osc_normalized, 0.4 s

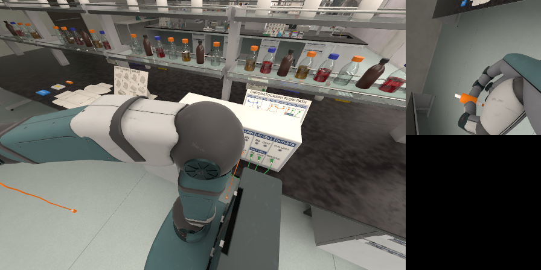R 570 181 1331, 66 75 5, 64 -52 -56, 1, tips 19 34 106, 20 56 108, 6 45 63. Base. Head -66 46. Camera -27 99 1559, 29 -64 -72, -91 -41 0

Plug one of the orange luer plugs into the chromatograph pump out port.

[0.000, 0.000, 0.000, 0.000, 0.000, 0.000, 0.99, 0.000, 0.000, 0.000, 0.000, 0.000, 0.000, 0.000, 0.000, 0.000, -0.729, -0.003, 0.010, 0.000, 0.000]
